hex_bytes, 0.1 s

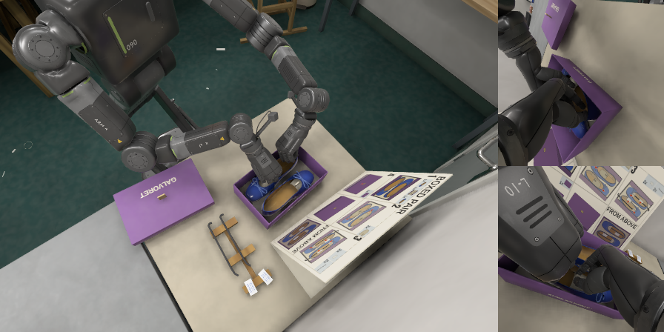R 92 854 365, 17 98 8, 59 -4 -80, 0, tips 15 37 124, 16 54 126, 6 44 68, -10 41 61, -21 40 55. L 155 843 423, 30 93 -23, 86 -16 48, 0, tips 15 -37 124, 16 -56 126, 6 -43 74, -10 -40 66, -21 -39 59. Base. Camera 902, 1 91 42, 100 -1 0

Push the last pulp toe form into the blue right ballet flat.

7A480F7F4800800800FFF8008008008008008008008008008008008008008008008038057FB800800800FFF800800800800800800800800800800800800800800800800800800
